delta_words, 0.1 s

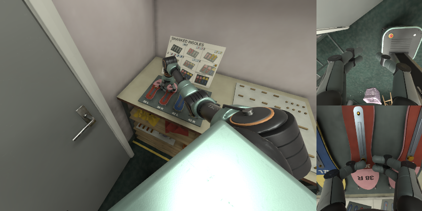R 67 635 630, 0 100 0, -89 0 45, 12, tips 0 -15 130, 12 14 131, -12 14 131. L -326 738 -121, -9 99 -10, 86 12 49, 30, tips 0 24 145, 12 -23 147, -12 -23 147. Base. Head -36 52. Camera 1512, 0 79 61, 100 0 0

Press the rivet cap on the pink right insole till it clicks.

R left 2 down 4 tipaway 0 close 1t500500500i500500500m500500500 L right 0 open 1t500500500i500500500m500500500 B500500500
